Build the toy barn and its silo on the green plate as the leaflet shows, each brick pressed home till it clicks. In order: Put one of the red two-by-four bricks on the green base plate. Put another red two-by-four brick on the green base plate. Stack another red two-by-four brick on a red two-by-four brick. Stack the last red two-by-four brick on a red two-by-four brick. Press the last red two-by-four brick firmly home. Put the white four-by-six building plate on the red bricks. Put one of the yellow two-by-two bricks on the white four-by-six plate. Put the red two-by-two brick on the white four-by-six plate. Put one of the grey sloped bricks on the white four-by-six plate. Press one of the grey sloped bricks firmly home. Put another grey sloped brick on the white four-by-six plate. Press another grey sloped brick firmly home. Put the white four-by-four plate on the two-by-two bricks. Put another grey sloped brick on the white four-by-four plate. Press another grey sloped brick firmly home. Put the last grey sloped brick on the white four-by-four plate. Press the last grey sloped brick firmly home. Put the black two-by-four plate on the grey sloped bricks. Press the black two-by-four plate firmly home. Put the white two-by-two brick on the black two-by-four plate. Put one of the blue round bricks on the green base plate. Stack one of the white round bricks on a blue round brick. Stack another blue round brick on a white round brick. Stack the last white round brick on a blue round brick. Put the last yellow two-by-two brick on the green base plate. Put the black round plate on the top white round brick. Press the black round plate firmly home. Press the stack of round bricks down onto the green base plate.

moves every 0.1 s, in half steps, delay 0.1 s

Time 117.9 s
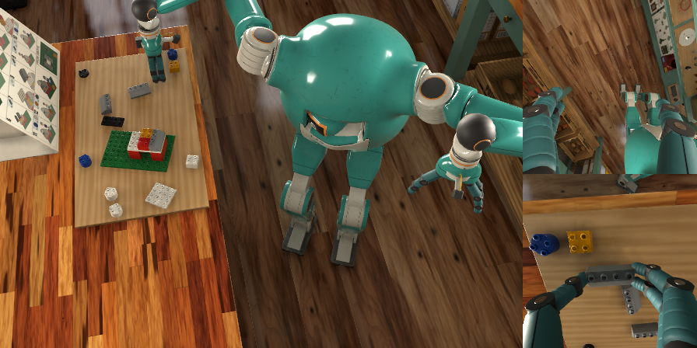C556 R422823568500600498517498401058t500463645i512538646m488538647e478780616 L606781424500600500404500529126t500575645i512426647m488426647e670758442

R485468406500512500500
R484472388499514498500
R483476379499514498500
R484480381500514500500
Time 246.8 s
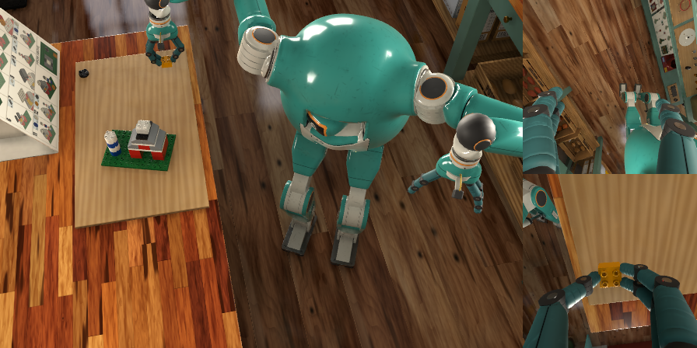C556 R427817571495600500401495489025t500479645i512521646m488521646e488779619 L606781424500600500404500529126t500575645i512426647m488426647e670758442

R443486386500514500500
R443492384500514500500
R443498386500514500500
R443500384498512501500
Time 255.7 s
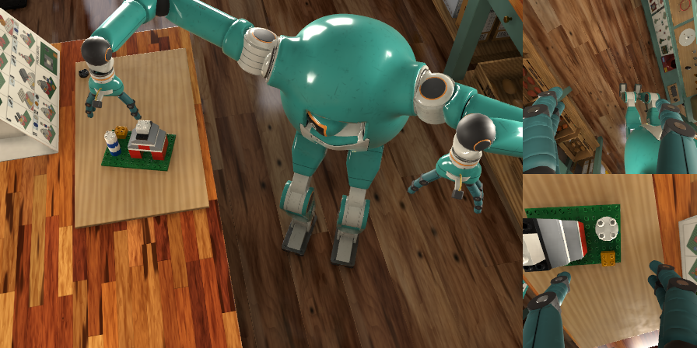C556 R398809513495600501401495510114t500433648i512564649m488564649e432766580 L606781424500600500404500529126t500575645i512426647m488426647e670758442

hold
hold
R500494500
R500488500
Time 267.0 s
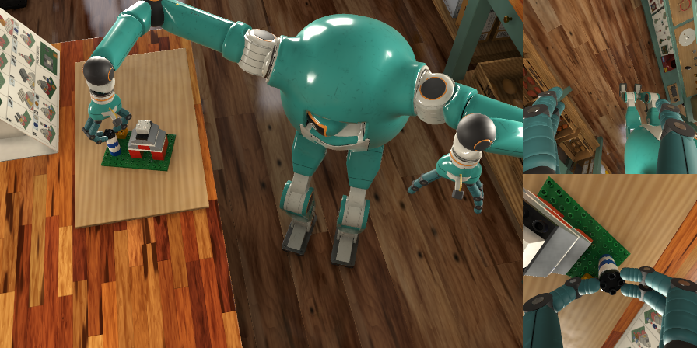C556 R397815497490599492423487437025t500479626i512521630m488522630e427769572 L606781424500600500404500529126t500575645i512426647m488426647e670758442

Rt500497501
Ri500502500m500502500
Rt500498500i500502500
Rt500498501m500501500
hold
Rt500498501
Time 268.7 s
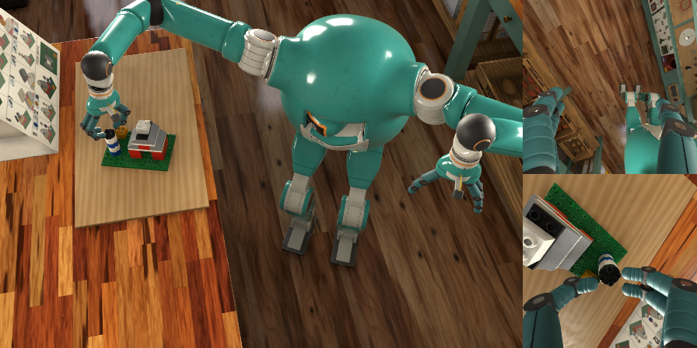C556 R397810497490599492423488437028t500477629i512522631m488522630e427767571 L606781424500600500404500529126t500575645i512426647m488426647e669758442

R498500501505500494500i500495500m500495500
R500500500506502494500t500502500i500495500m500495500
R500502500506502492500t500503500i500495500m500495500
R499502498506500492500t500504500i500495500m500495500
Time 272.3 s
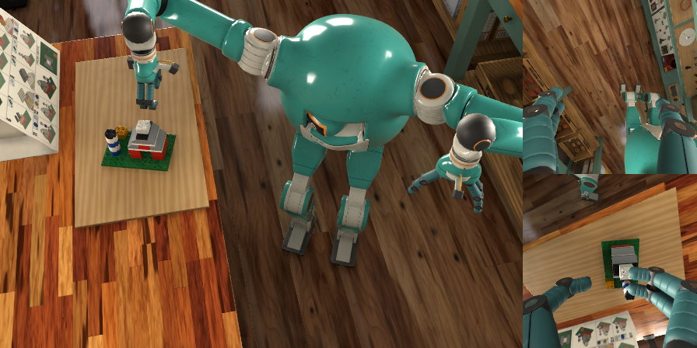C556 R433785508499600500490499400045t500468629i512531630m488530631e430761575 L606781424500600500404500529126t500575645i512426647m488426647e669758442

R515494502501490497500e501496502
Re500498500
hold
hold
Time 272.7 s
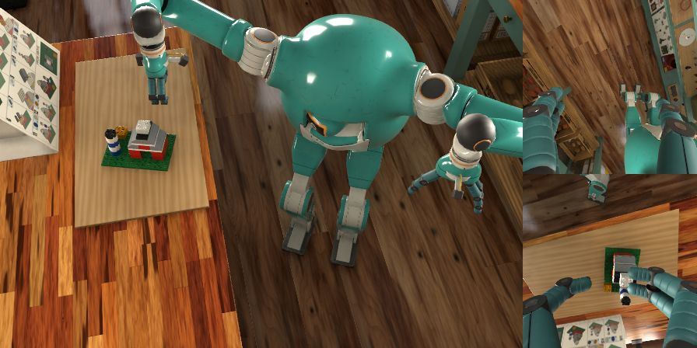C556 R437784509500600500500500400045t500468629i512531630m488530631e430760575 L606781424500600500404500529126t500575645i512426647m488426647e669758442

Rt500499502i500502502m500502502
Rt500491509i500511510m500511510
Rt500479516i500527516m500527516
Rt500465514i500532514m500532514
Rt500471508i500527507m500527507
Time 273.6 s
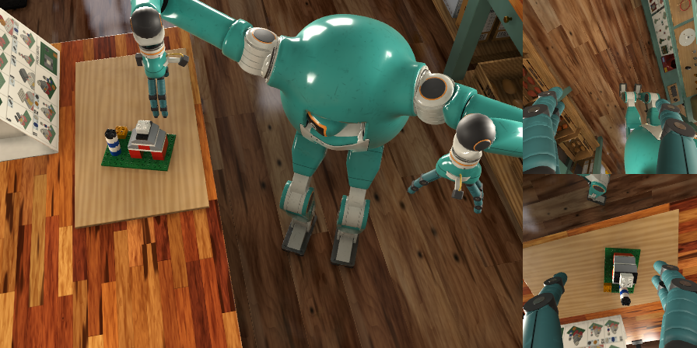C556 R437784509500600500500500400126t500428646i512571647m488571648e430760575 L606781424500600500404500529126t500575645i512426647m488426647e669758442

hold
R496502499
R491504499t500510500i500492500m500491500
R484506497t500513500i500488500m500488500
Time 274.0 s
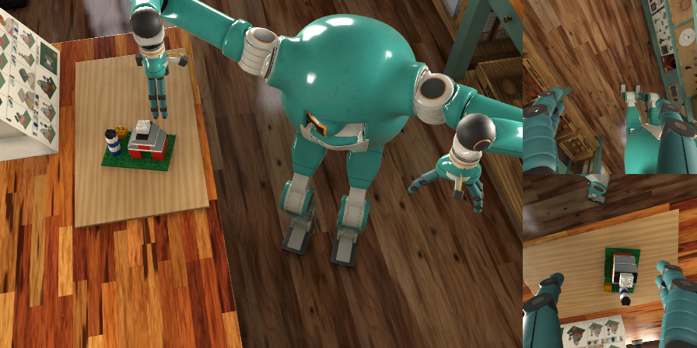C556 R437784509500600500500500400126t500425645i512573647m488574647e430760575 L606781424500600500404500529126t500575645i512426647m488426647e669758442

R477506495498502501500t500512500i500489500m500489500
R472508492t500508499i500490499m500490499
R465512490498502501500t500506500i500489500m500489500
R458514488500504500500t500506500i500489500m500489500
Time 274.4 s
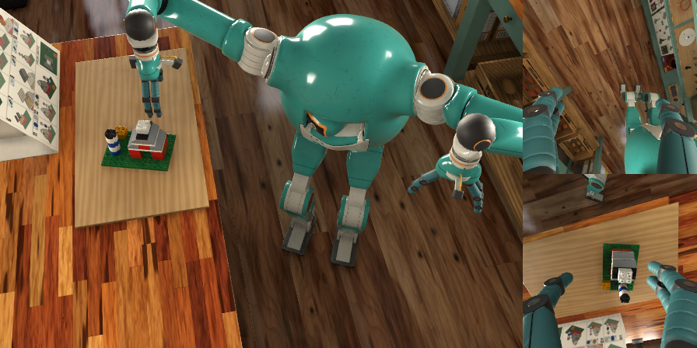C556 R433785507500600499499499400104t500439646i512560647m488560647e430761575 L606781424500600500404500529126t500575645i512426647m488426647e669758442

R454516487500504500500t500506500i500488500m500489500
R452518486498504501500t500507500i500489500m500489500
R450518486t500508500i500489500m500489500
R448520487498504501500t500508500i500488500m500488500
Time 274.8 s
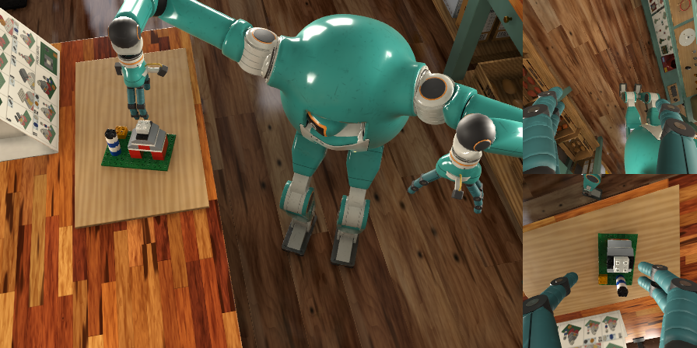C556 R423789504500600499496499400083t500446645i512546647m488547647e429761574 L606781424500600500404500529126t500575645i512426647m488426647e669758442

R450520486498504501500t500508500i500488500m500488500
R452522486496504501500t500509500i500495500m500490500
R452522486t500509500i500495500m500495500e498494492
R452522488499504503500t500511500i500496500m500497500e496492489
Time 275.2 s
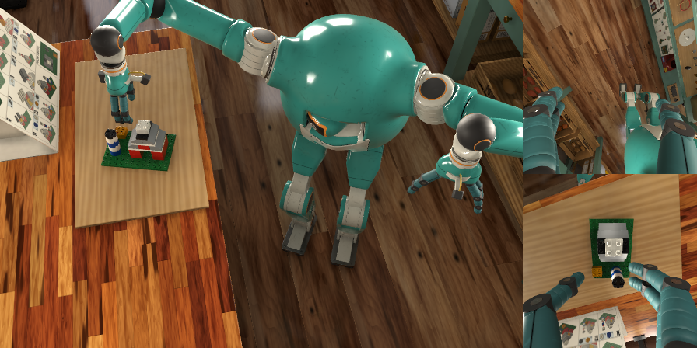C556 R413792502501600498494498400063t500455646i512534647m488535647e428761571 L606781424500600500404500529126t500575645i512426647m488426647e669758442

R457524488t500502499i500497499m500497499e496494489
R463524489498502501500t500511498i500489498m500489498
R468522491498502501500t500505500i500499500m500499500
R475522493t500511499i500493499m500494499
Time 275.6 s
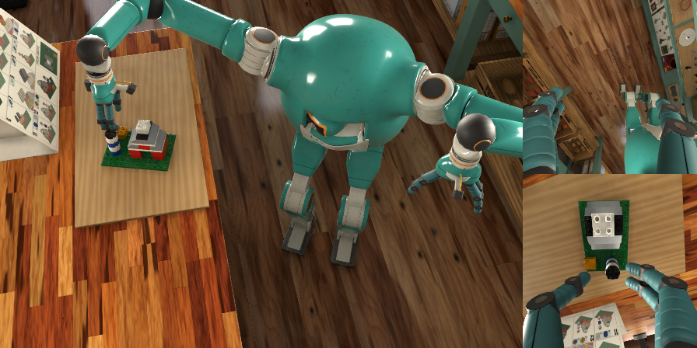C556 R403798499500600497492497400047t500465645i512529646m488528646e428759569 L606782424500600500404500529126t500575645i512426647m488426647e670758442

R482522495498502501500t500500501i500504501m500505501e497508497
R489520497e495516497
R493518498
R496516499m500502500
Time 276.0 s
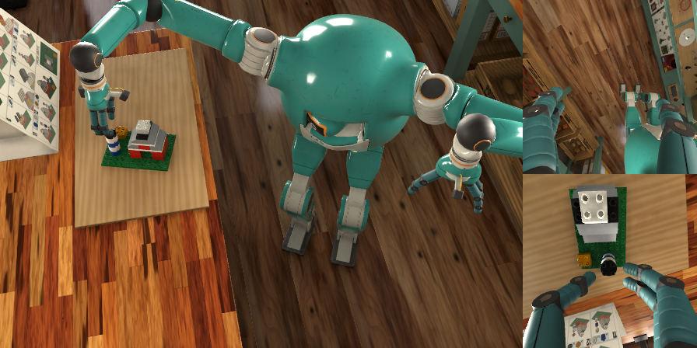C556 R399802497500600496491496401038t500471645i512526646m488527646e427761568 L606781424500600500404500529126t500575645i512426647m488426647e669758442

R500514500
R502510499
R500506500
hold
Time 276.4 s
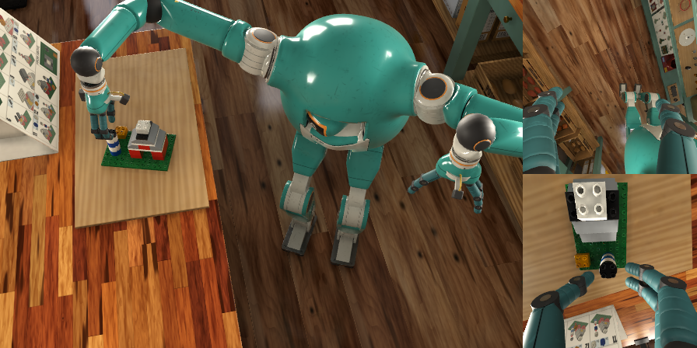C556 R398806497500600496491496401043t500469645i512529647m488530647e427762568 L606781424500600500404500529126t500575645i512426647m488426647e670758442

R500502500
hold
hold
hold
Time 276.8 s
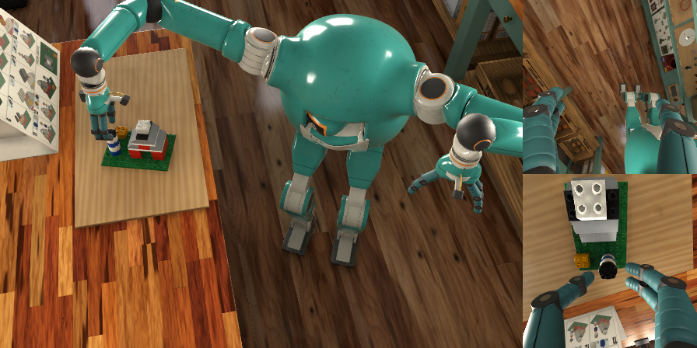C556 R398806497500600495491495401043t500469645i512529647m488530647e427762568 L606781424500600500404500529126t500575645i512426647m488426647e670758442

R496508501500502500500
R494520502500504500500
R495534504
R499544503
R500544500
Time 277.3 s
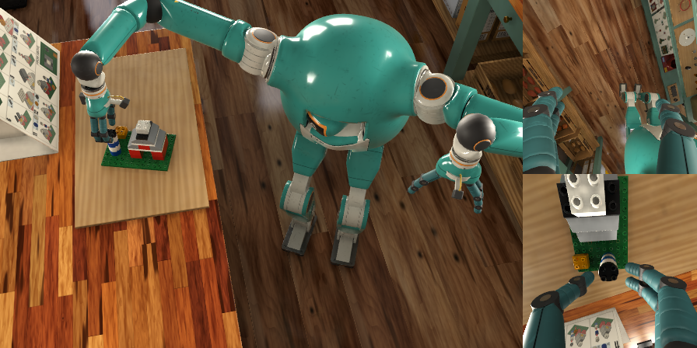C556 R397810498500600496489495401044t500469645i512529647m488530647e427762569 L606781424500600500404500529126t500575645i512426647m488426647e670758442

R500536500e499514504
R500524500e499514503
R500516500e498510501
hold
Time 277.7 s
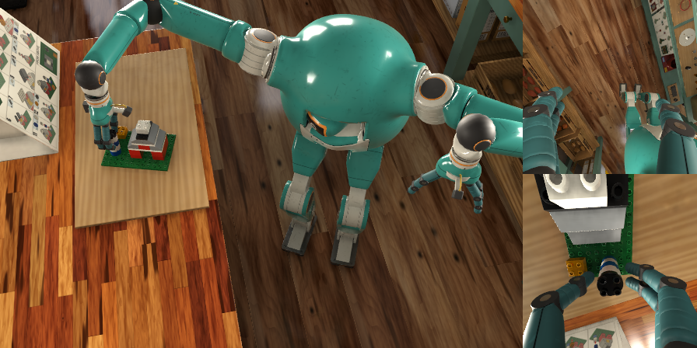C556 R397818498500600496489496401044t500469645i512529647m488530647e427765569 L606781424500600500404500529126t500575645i512426647m488426647e669758442

hold
hold
Rt500504500i500496500m500496500
R500500500t500512500i500488500m500488500
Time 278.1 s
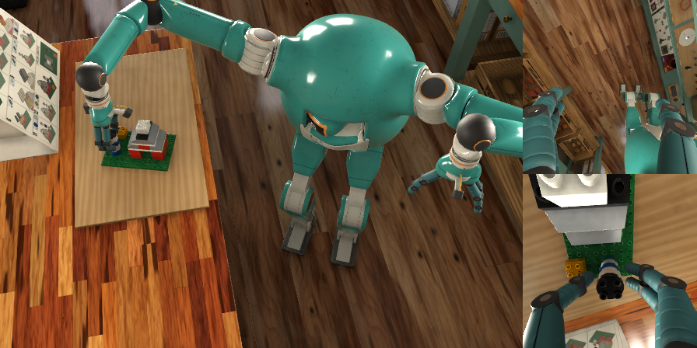C556 R397819498500600496489496401044t500469645i512530647m488530647e427765569 L606781424500600500404500529126t500575645i512426647m488426647e670758442

Rt500512500i500488500m500488500
Rt500502500i500499500m500499500
Rt500505497i500496498m500497498
Rt500516493i500488495m500489495
Rt500526488i500480492m500480492
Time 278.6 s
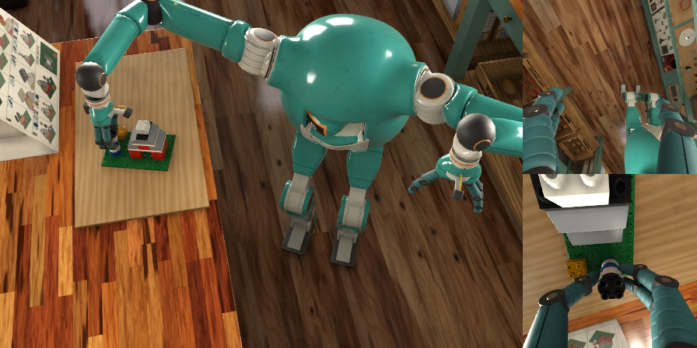C556 R397819498500600495489495401027t500478645i512522647m488522646e427765570 L606781424500600500404500529126t500575645i512426647m488426647e670758442

Ri500480492
Rt500525488i500479492m500480493
hold
Rm500480493
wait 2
R499502498
R497506497
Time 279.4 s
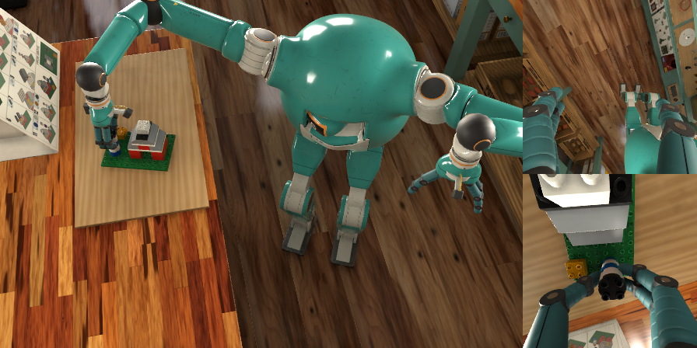C556 R397819498500600495489495401022t500481644i512519646m488520645e427765570 L606781424500600500404500529126t500575645i512426647m488426647e670758442

R497508497
R499510498
R500512500
hold
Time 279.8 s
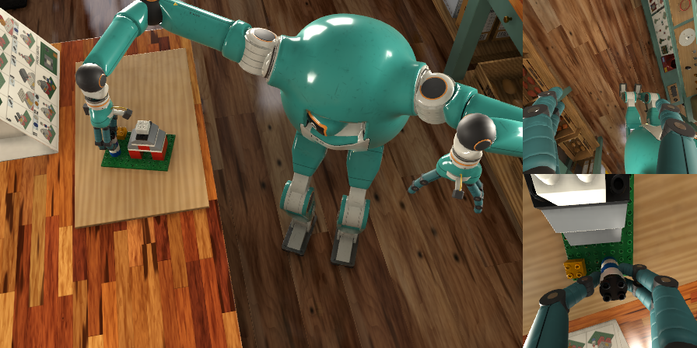C556 R397819497499600495489495401022t500481644i512520646m488520645e426765569 L606781424500600500404500529126t500575645i512426647m488426647e670758442

hold
hold
R498506501
R500502500
R500500500
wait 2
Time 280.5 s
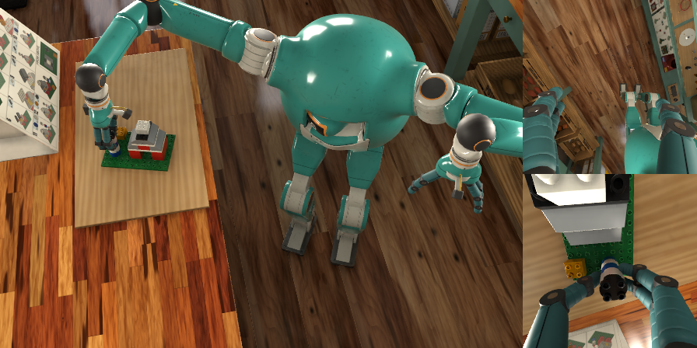C556 R397819497500600495489495401022t500481644i512520646m488520646e426765569 L606781424500600500404500529126t500575645i512426647m488426647e670758442

R500506500t500523489m500479492
R498508501
R499512503
R499514503
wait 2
R500508500
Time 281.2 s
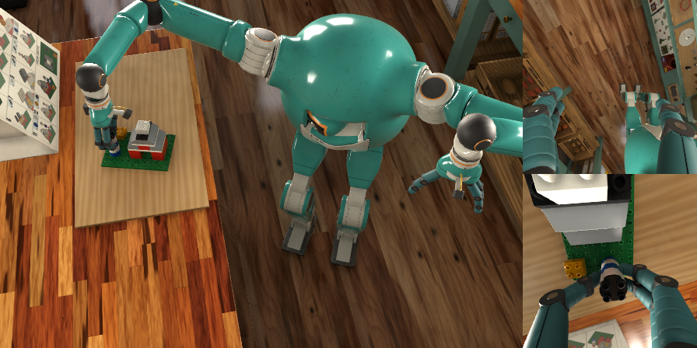C556 R397820497499600495489495401022t500481644i512520646m488520646e426765569 L606781424500600500404500529126t500575645i512426647m488426647e670758442

R500504500
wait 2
Rt500518493i500484495m500484495
Rt500506498i500494499m500494499
Rt500499500i500501500m500501500
Rt500498500i500502500m500502500
Rt500497500i500503500m500503500
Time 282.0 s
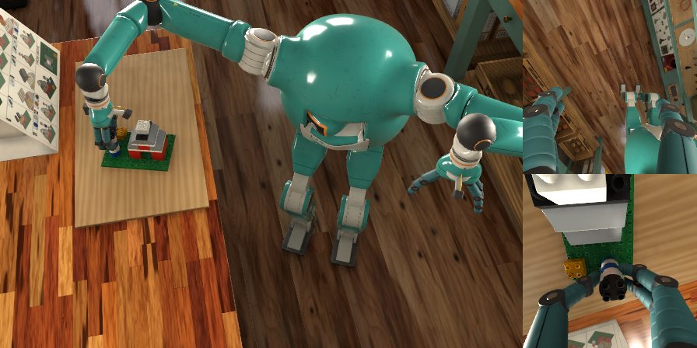C556 R397819497499600495489495401024t500479644i512520646m488521646e426765569 L606781424500600500404500529126t500575645i512426647m488426647e670758442

Rt500497500i500504500m500504500
Rt500492501i500508500m500507500
hold
hold
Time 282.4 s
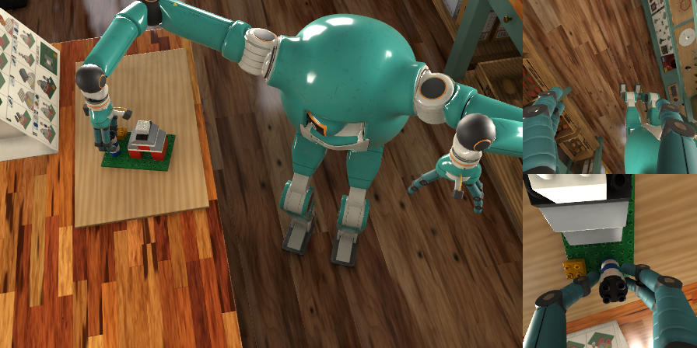C556 R397820497500600495489495401031t500476644i512524646m488525646e426765569 L606781424500600500404500529126t500575645i512426647m488426647e670758442

Rt500497501
hold
hold
R500490500
R500478500
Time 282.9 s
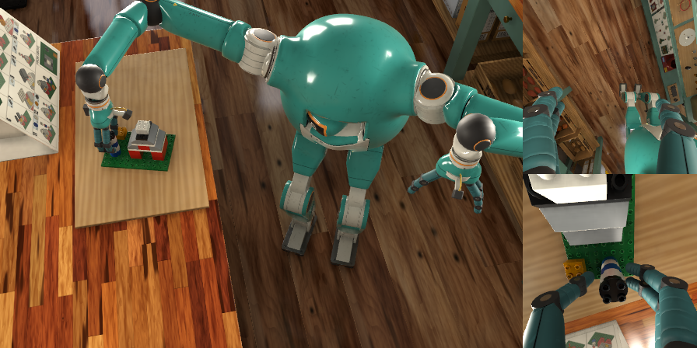C556 R397820497500600495489495401043t500469646i512530646m488530646e426765569 L606781424500600500404500529126t500575645i512426647m488426647e670758442

R500462500
R500448500
R500438500
R500436500
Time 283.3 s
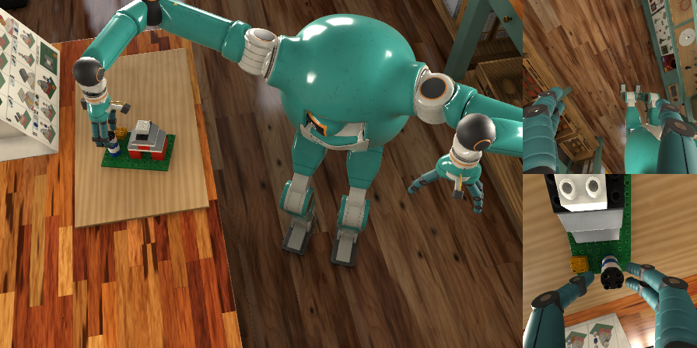C556 R397812497499600495489495401044t500469646i512530646m488530646e426765569 L606781424500600500404500529126t500575645i512426647m488426647e670758442

R509454503
R523474505502500499500
R545474511e507496515
R566464517502500499500
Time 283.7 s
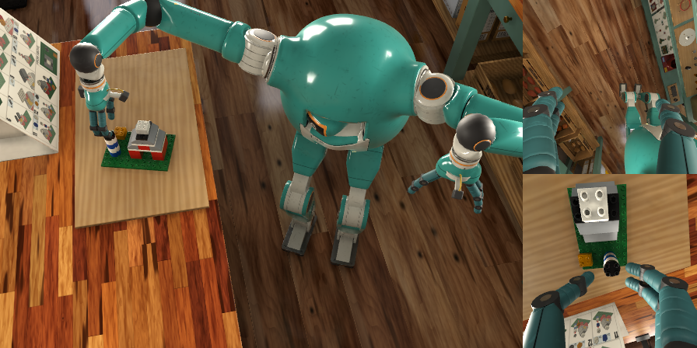C556 R399802498500600496489496401044t500469646i512530646m488530646e426765568 L606781424500600500404500529126t500575645i512426647m488426647e670758442

R582456522504500499500
R591450524504500499500e512486519
R591450522504500499500e511482515
R586454521504500499500e506488506
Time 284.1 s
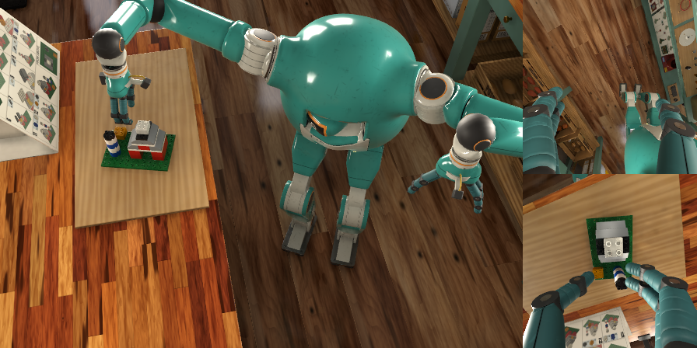C556 R415793502499600497489497401044t500469646i512530646m488530646e428764572 L606781424500600500404500529126t500575645i512426647m488426647e670758442

R571462518
R555472514503500497500e503490501
R538480509e504484501
R525488505e504486501
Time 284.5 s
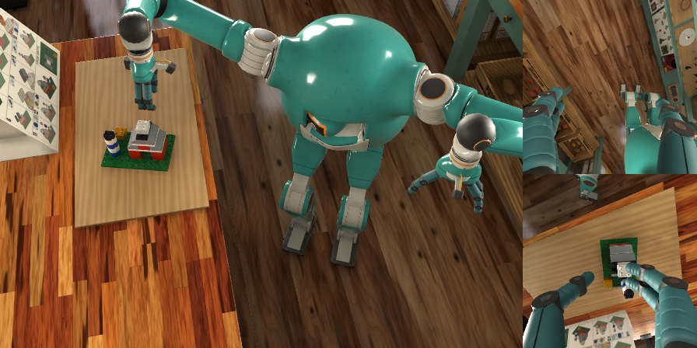C556 R429786506499600499489499401044t500469646i512530646m488530646e429762574 L606781424500600500404500529126t500575645i512426647m488426647e669758442

hold
hold
hold
R500500500
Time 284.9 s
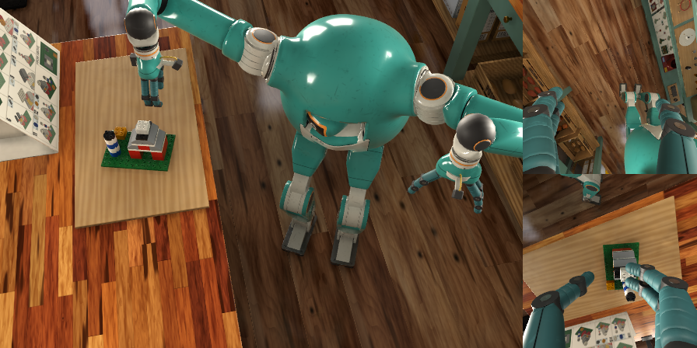C556 R434784507500600500489500401044t500469646i512530646m488530646e430760574 L606781424500600500404500529126t500575645i512426647m488426647e669758442

hold
hold
hold
hold
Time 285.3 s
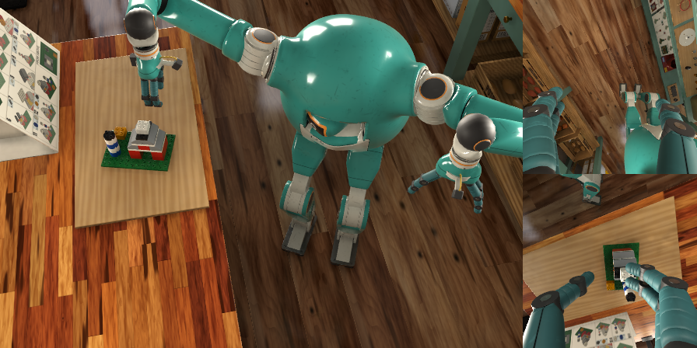C556 R434784507500600500489500401044t500469646i512530646m488530646e430760574 L606781424500600500404500529126t500575645i512426647m488426647e669758442

hold
hold
hold
hold
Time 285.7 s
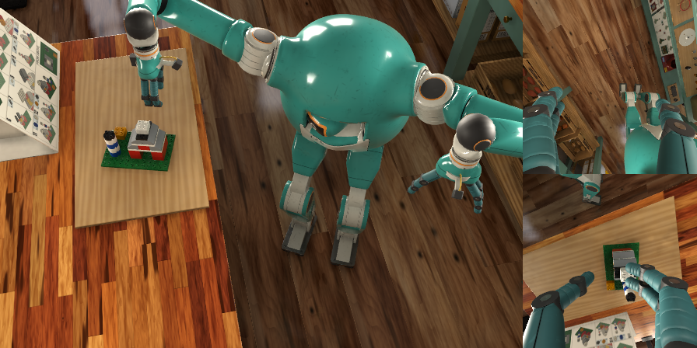C556 R434784507500600500489500401044t500469646i512530646m488530646e430760574 L606781424500600500404500529126t500575645i512426647m488426647e669758442

done
